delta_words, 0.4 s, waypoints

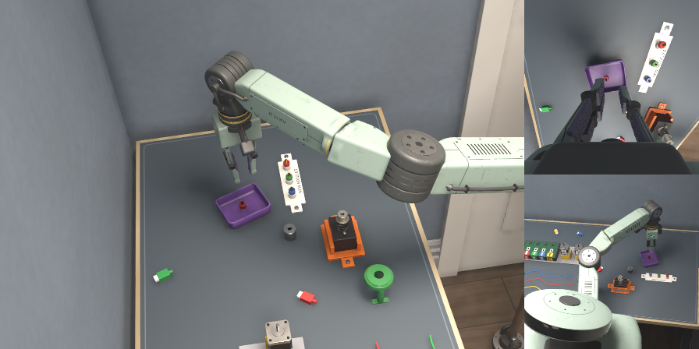R -124 1068 1003, 0 100 0, 95 0 30, 24. Base. Camera 1190, -6 74 68, 100 8 0

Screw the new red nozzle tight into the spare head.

R right 52 up 29 away 62 cw 10 B500500500
